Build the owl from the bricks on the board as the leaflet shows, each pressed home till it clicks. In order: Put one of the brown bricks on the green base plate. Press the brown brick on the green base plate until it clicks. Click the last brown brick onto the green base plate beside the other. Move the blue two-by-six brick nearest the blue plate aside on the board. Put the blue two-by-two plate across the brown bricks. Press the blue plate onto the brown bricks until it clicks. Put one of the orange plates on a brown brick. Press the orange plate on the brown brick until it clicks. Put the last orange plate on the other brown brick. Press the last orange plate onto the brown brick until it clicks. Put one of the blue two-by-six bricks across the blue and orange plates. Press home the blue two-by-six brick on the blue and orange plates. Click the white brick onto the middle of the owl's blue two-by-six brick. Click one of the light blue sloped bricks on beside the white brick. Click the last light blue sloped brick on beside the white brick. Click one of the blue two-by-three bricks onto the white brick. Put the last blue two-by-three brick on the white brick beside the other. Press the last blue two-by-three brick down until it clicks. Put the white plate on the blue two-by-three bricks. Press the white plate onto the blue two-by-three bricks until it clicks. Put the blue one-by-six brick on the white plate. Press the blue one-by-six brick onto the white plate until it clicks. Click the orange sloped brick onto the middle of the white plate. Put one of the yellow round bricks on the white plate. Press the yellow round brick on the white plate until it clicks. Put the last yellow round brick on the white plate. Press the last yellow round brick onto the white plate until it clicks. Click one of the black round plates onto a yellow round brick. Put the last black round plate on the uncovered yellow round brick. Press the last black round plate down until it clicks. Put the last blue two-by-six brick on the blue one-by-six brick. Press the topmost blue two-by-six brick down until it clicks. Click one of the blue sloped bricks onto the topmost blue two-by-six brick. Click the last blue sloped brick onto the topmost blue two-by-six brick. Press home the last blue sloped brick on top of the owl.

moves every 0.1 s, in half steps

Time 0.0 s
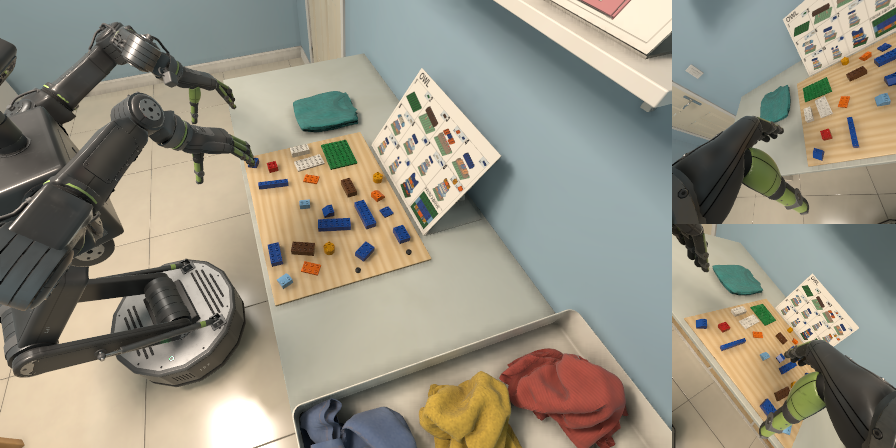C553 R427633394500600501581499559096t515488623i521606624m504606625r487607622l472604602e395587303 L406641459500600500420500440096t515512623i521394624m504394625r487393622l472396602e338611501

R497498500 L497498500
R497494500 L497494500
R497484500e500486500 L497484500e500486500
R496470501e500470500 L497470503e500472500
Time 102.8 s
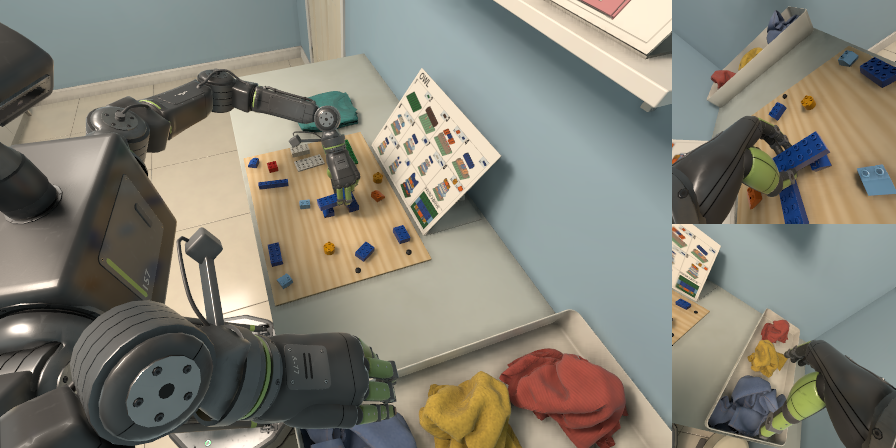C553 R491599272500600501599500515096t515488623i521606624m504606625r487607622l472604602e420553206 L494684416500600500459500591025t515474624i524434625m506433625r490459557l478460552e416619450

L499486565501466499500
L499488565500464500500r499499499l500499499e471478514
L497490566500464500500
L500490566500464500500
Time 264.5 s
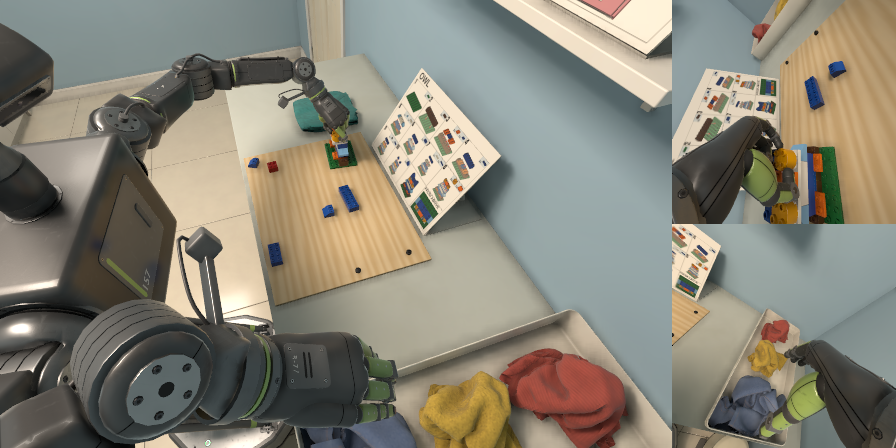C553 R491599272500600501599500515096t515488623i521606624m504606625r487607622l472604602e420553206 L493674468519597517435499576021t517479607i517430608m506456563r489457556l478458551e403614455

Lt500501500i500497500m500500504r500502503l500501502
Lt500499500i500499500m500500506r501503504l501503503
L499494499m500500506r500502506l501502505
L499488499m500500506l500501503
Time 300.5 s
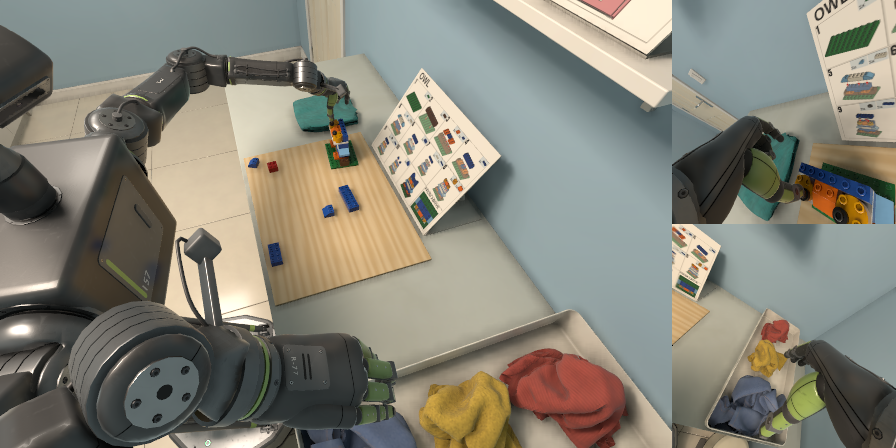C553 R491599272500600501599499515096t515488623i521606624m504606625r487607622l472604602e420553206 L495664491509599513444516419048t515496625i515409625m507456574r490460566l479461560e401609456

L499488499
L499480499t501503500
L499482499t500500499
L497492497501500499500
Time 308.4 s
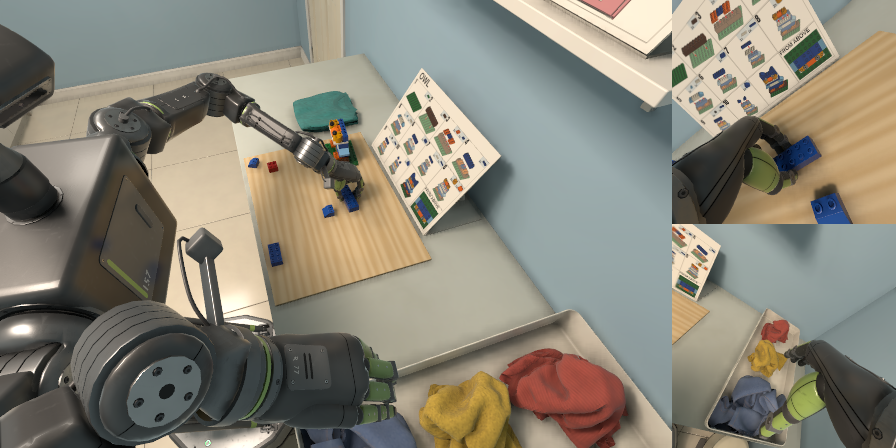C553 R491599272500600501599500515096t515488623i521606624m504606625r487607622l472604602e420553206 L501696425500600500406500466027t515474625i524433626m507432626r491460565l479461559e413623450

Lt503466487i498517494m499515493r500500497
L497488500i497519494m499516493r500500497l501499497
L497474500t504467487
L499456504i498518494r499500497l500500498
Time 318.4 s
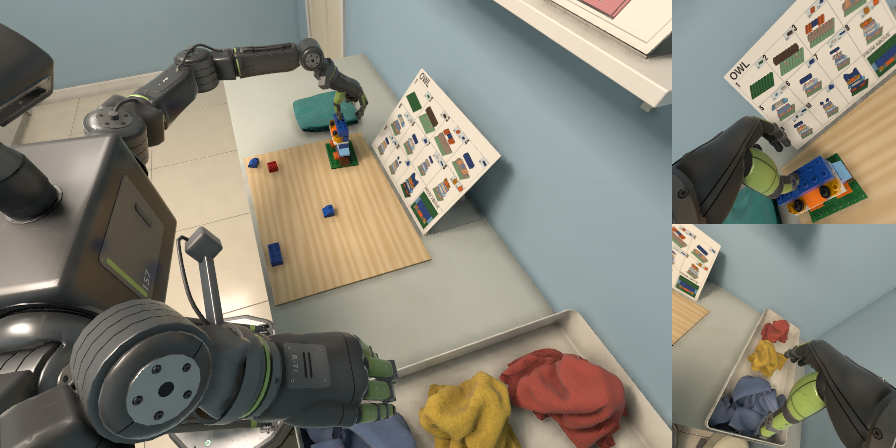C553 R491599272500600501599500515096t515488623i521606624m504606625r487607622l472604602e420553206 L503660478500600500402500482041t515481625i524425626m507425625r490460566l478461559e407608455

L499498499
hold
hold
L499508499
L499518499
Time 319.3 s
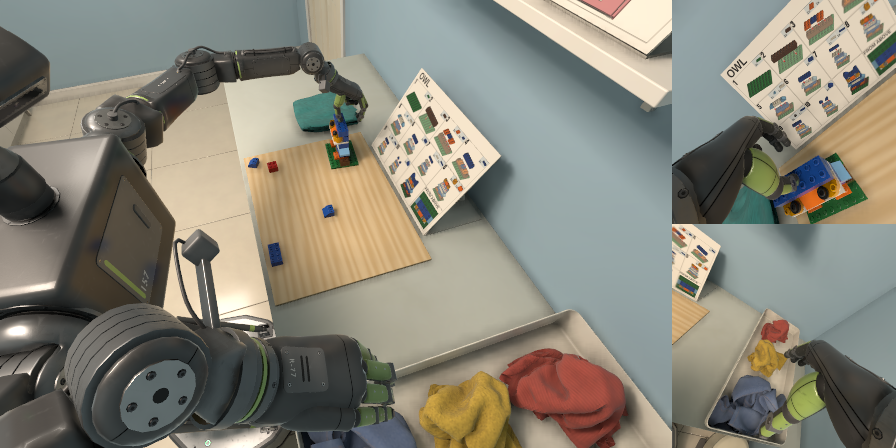C553 R490599271501600501599499515096t515488623i521606624m504606625r487607622l472604602e420553206 L503663478501600500402501481042t514482624i524425626m507425625r490460566l478461559e408610454

L497542500
L499546501t502498500i499501499
L499554501
L499556501
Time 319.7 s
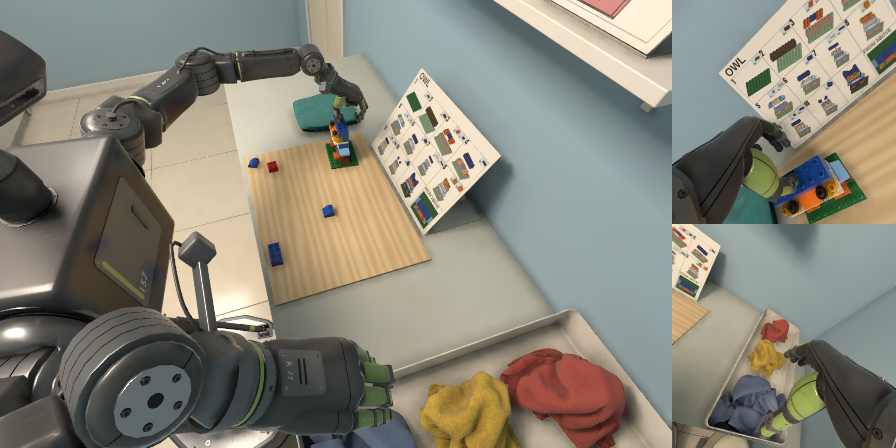C553 R490599271501600501599499515096t515488623i521606624m504606625r487607622l472604602e420553206 L503664478500600500402500481041t514482623i523426625m507425625r490460566l478461559e408610454

L499558501t503498501
L499554501
L497532503t504498502
L497512503
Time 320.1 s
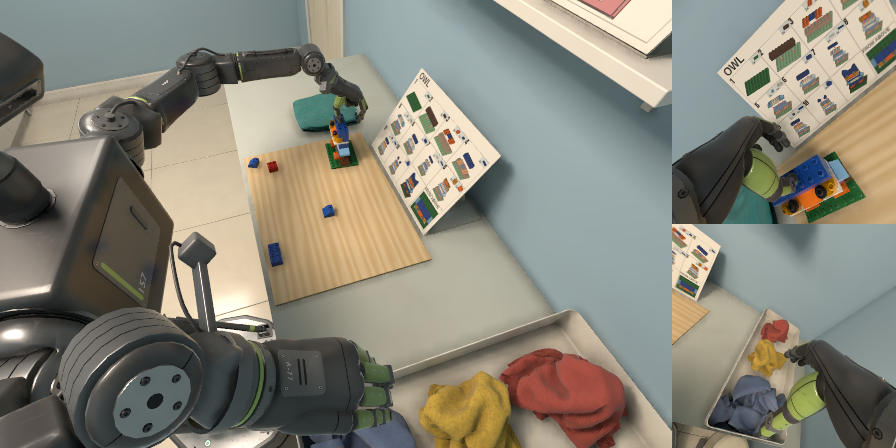C553 R490599271501600501599499515096t515488623i521606624m504606625r487607622l472604602e420552207 L503664478499600500402499482040t514480623i523426625m507425625r490460566l478461559e409610454

L499502501t504499502
L499498499
L497490497
L497482497
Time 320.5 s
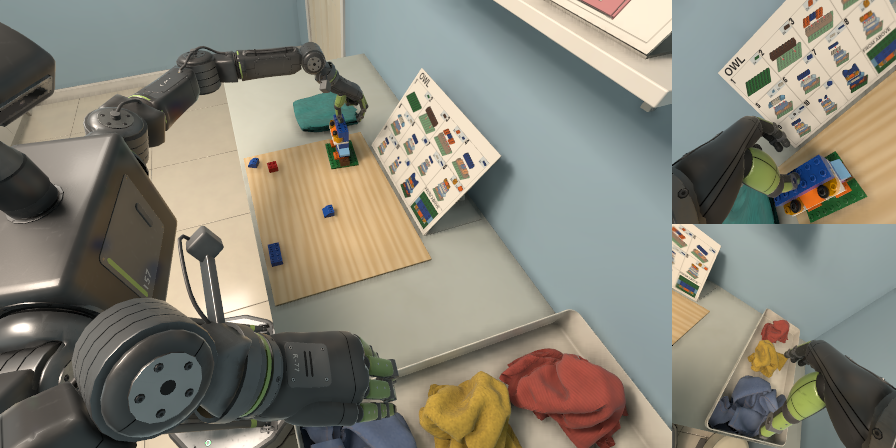C553 R491599272500600501599500515096t515488623i521606624m504606625r487607622l472604602e420553206 L503663478499600500402499482040t516480625i523426625m507425625r490460566l478461559e408610454

L499482499t501500500
Lt498501499
hold
hold
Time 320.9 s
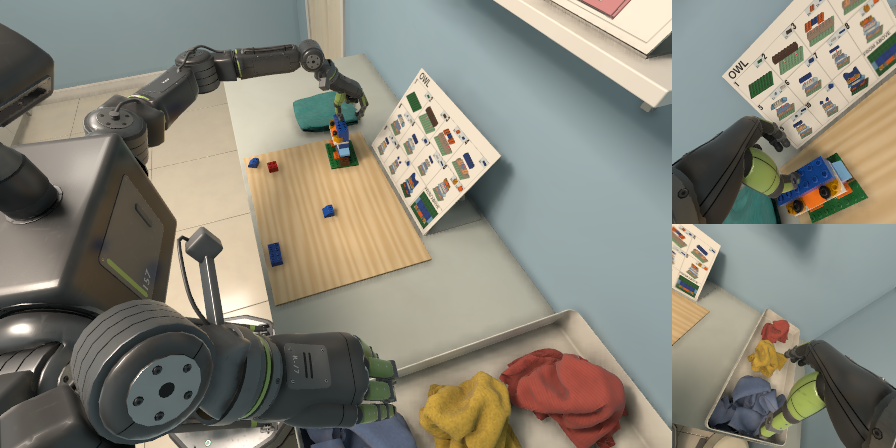C553 R491599272500600501599500515096t515488623i521606624m504606625r487607622l472604602e420553206 L503661478500600500402500482040t516481625i523426625m507425625r490460566l478461559e407609455

L497486494500504500500t499502500i500499501m500499500
L495476486500510500500i500499500
L492478472500520500500
L488486456500528500500
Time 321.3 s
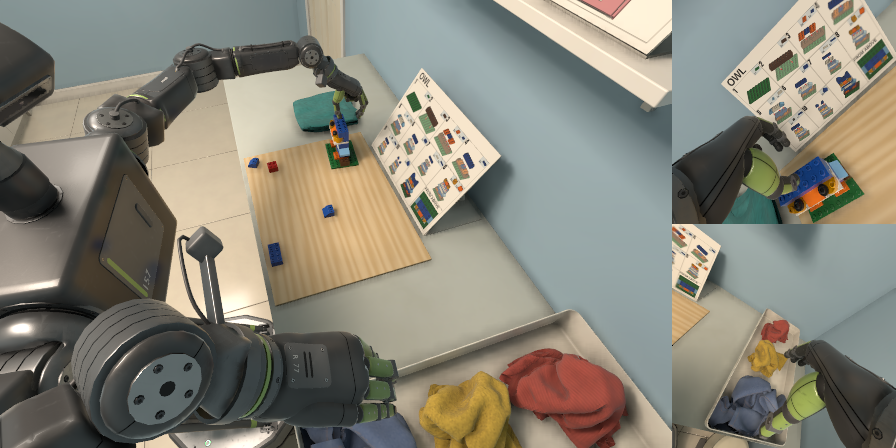C553 R491599272500600501599500515096t515488623i521606624m504606625r487607622l472604602e420553206 L503659476500600500401500487042t515482625i523425625m507424626r490460566l478461559e406608455

L483496442500534500500
L480504433500536500500
L480510427500538500500
L479512426500538500500e486496503
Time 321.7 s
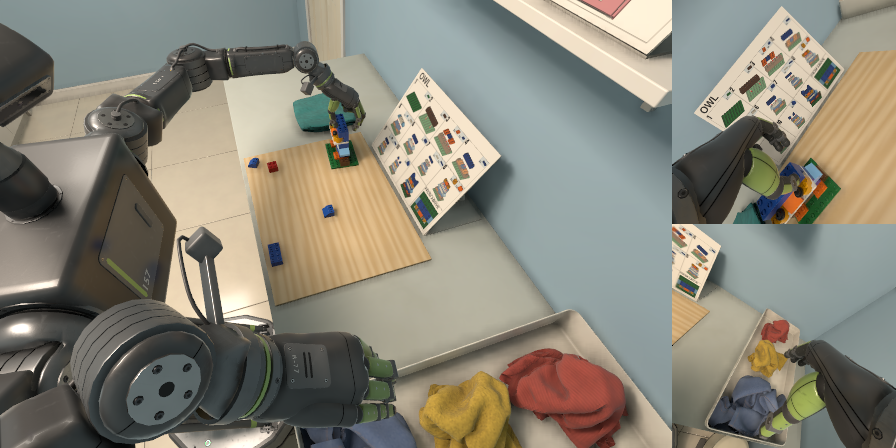C553 R491599272500600501599500515096t515488623i521606624m504606625r487607622l472604602e420553206 L499659462500600501401500517043t515482625i523425625m507424626r490460566l478461559e402608456

L477516425499536501500e489492503
L479518423497536500500e493498501
L479522426499536499500e497508500
L480526427500536500500
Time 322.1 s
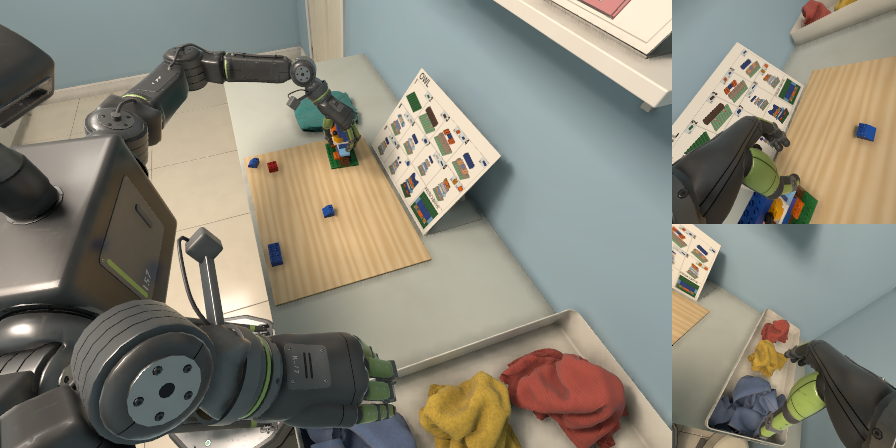C553 R491599272500600501599500515096t515488623i521606624m504606625r487607622l472604602e420553206 L495664445500600501410500543043t515482625i523425625m507424626r490460566l478461559e400608456

L480528427500536500500
L482530429500536500500
L480532430499536501500
L482534432499538501500
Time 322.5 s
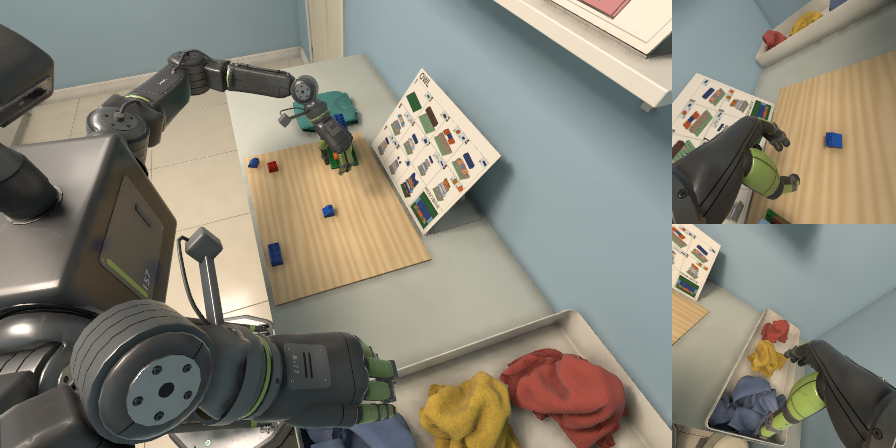C553 R491599272500600501599499515096t515488623i521606624m504606625r487607622l472604602e420553206 L491670432500600501423500564043t515482625i523425625m507424626r490460566l478461559e402611455

L483538436500538500500
L484540440500536500500
L485542450500536500500
L487540460500536500500
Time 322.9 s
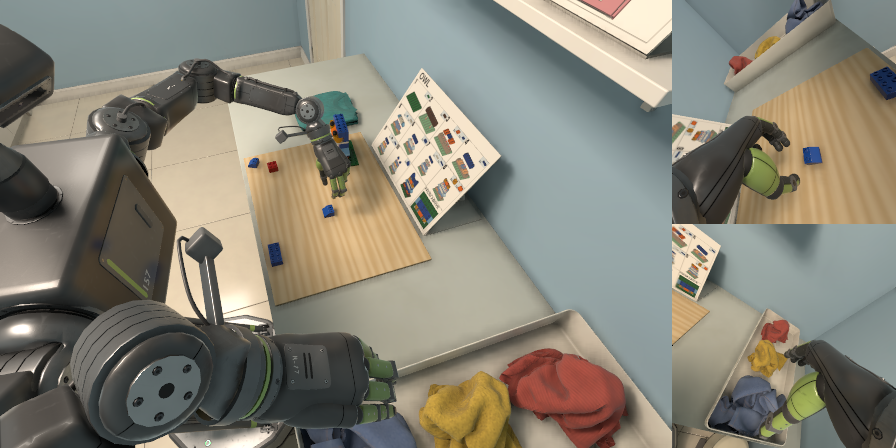C553 R491599272500600501599499515096t515488623i521606624m504606625r487607622l472604602e420553206 L488680417500600501447499585043t515482625i523425625m507424626r490460566l478461559e406616454

L489536471500536500500
L493532481500534500500
L496524490500528500500e526512489
L497518494500520500500
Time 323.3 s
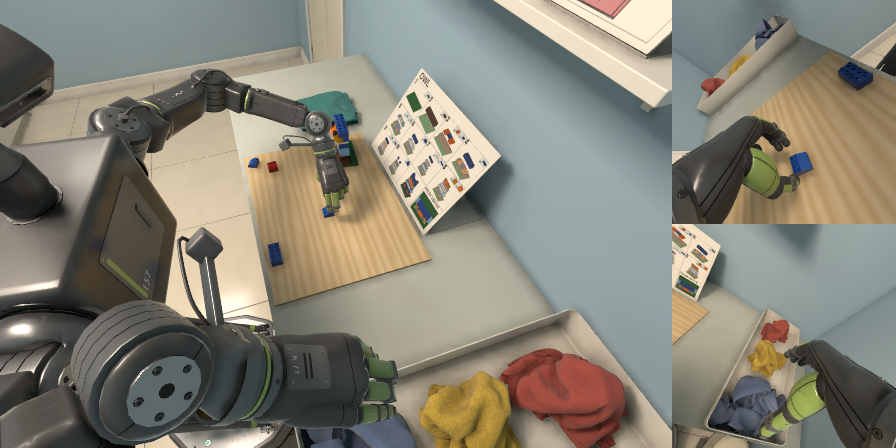C553 R491599272500600501599499515096t515488623i521606624m504606625r487607622l472604602e420553206 L486687413500600500468500595043t515482625i523425625m507424626r490460566l478461559e412620451

L499508499
hold
L497496500500500500500
hold
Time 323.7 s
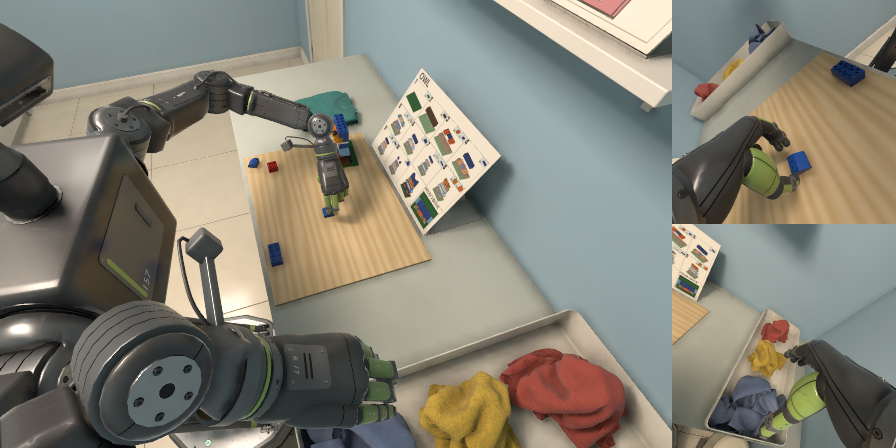C553 R491599272500600501599500515096t515488623i521606624m504606625r487607622l472604602e420553206 L486689412500600500474499597043t515482625i523425625m507424626r490460566l478461559e413621451

L500500500
L500510500
L497520497500502500500
L497526497
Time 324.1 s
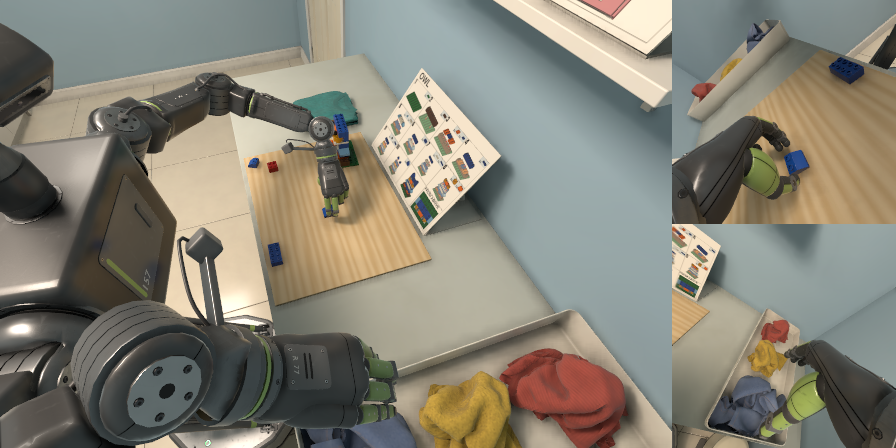C553 R491599272500600501599500515096t515488623i521606624m504606625r487607622l472604602e420553206 L486692412500600500475500597043t515482625i523425625m507424626r490460566l478461559e414622450

L499526499
L497518500
L497512500
hold
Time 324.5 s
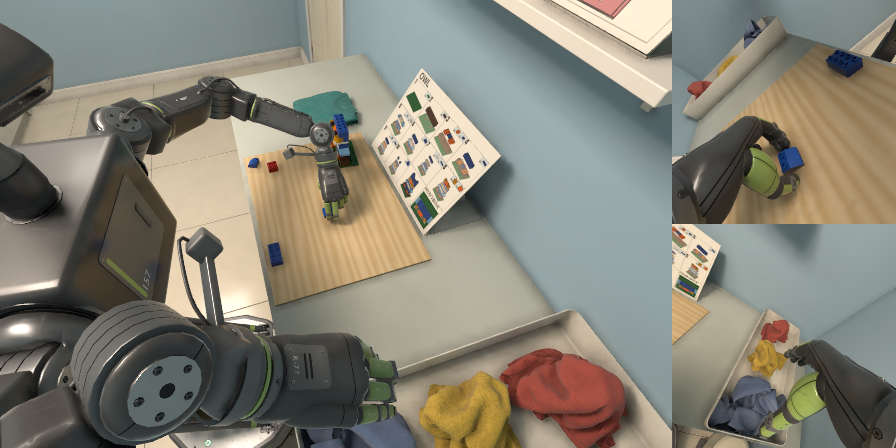C553 R491599272500600501599500515096t515488623i521606624m504606625r487607622l472604602e420552206 L486696412500600500475499597043t515482625i523425625m507424626r490460566l478461559e415624449

hold
hold
Lt500494500i500504501m500505500
hold
Lt500494500i500505500m500505500
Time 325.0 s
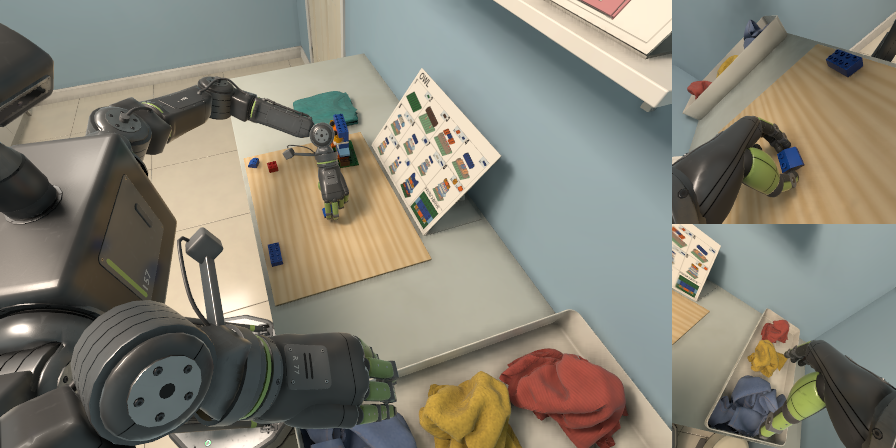C553 R491599272500600501599500515096t515488623i521606624m504606625r487607622l472604602e420552206 L486696412500600500475499597034t515477625i523428626m507428626r490460566l478461559e415624449

Lt500495500i500507500m500506500
Lt500496500i500507500m500505500
Lt500500499i500503500m500506500
Lt501488497i500506498m500505498r500500499
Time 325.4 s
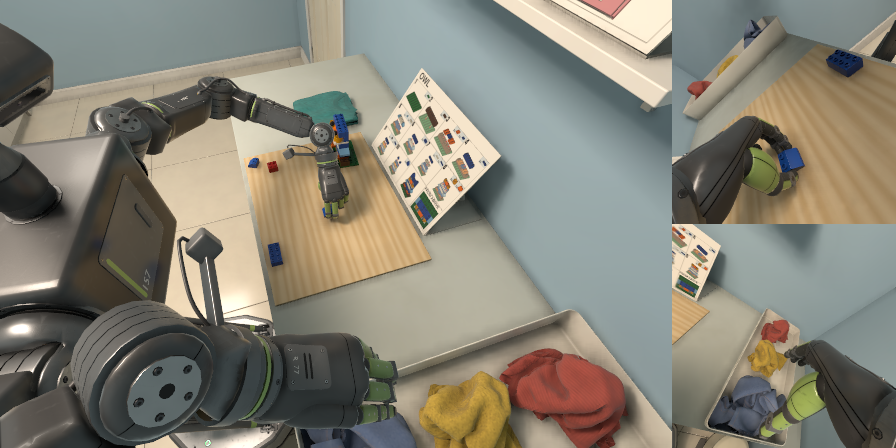C553 R491599272500600501599500515096t515488623i521606624m504606625r487607622l472604602e420552206 L486696412500600500475499597029t515477625i524433626m507433626r490460566l478461559e415624449

Lt502474492i499511496m499509495r500500497l501499498
Lt504465487i498515495m499513494
Lm499514494r500500497l501499497
L499490499t504468488i498516495m499515494r500500497
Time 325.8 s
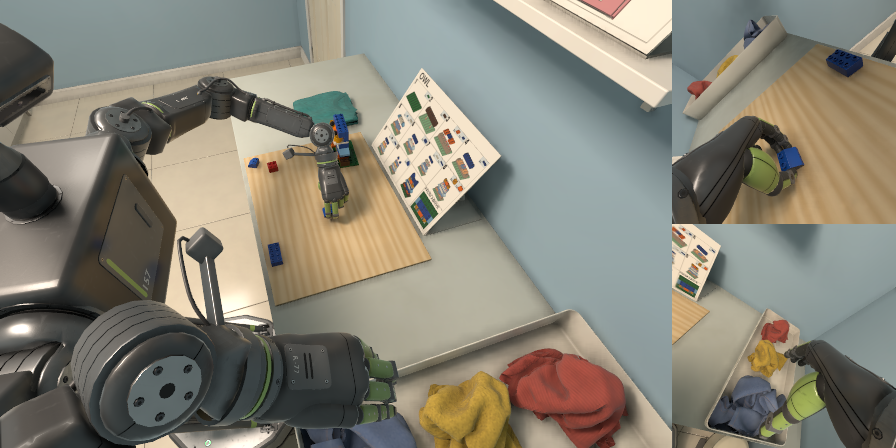C553 R491599272500600501599500515096t515488623i521606624m504606625r487607622l472604602e420552206 L486696412500600500475499597025t515473624i524433625m506433625r490460563l479460556e415624449

L499474499499498499500l500500498
L499458504499492499500r500500497l500500498
L500446511500480500500
L501436524500470500500r500499497l500499498
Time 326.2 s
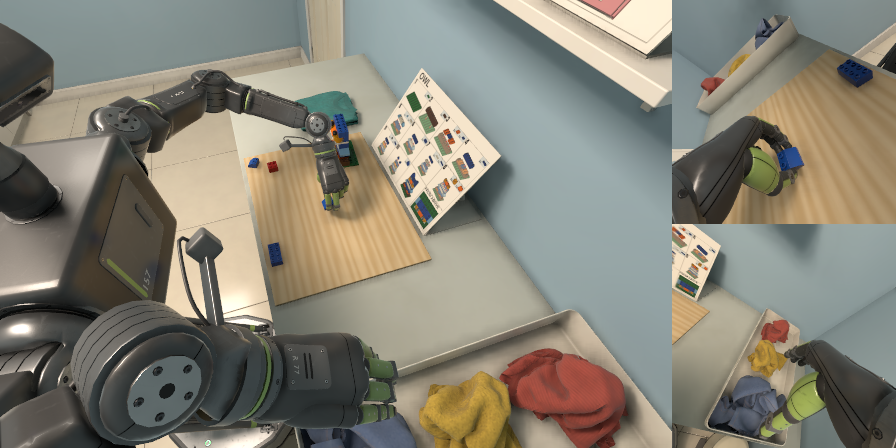C553 R491599272500600501599500515096t515488623i521606624m504606625r487607622l472604602e420553206 L486687414500600500465500594025t515474624i524433625m506433625r490460560l479460554e411621451

L503432538500466500500
L505434551500464500500
L506438561500462500500r500499498l500499498
L507442568500462500500
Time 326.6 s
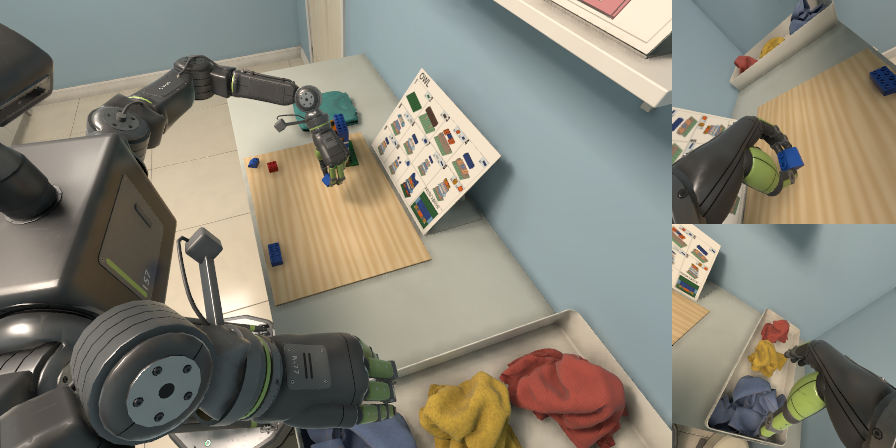C553 R491599272500600501599500515096t515488623i521606624m504606625r487607622l472604602e420553206 L488673426500600500440500580025t515474624i524433625m506433625r490459557l478458552e404613455

L508448572500462500500
L508454575500462500500r500499499
L508458578500462500500
L508462581500462500500
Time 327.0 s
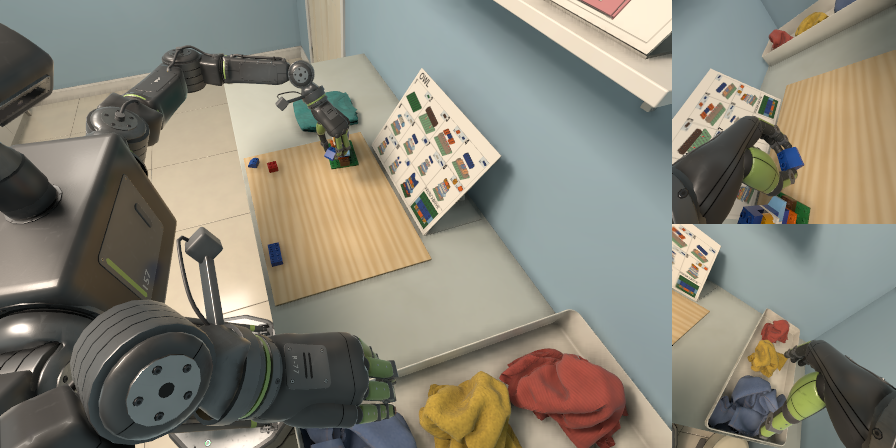C553 R491599272500600501599500515096t515488623i521606624m504606625r487607622l472604602e420553206 L490664441500600500422500563025t515474624i524433625m506433625r490458556l478458551e399609456

L510466582500462500500
L510470582501464501500e496486501
L508474584501464501500
L508476584501462499500
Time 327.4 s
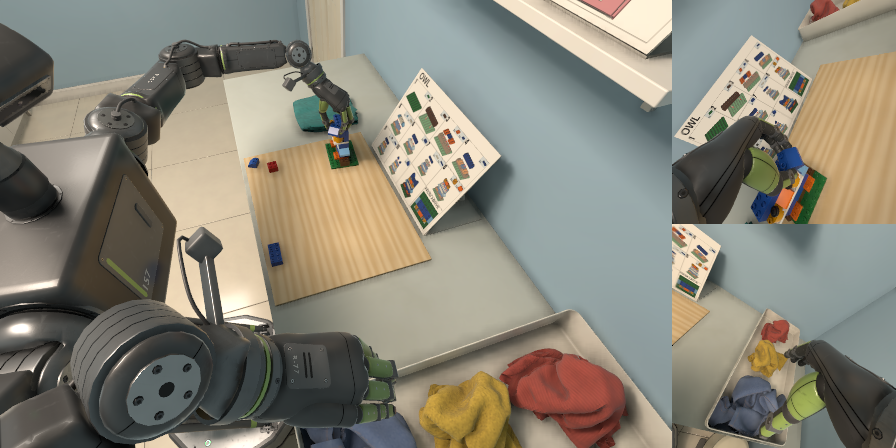C553 R491599272500600501599500515096t515488623i521606624m504606625r487607622l472604602e420553206 L492657462500600499406500534025t515474624i524433625m506433625r490458556l478458551e398606456

L508482584501462499500
L510486579500462500500
L508494572501462501500
L507502562503462500500
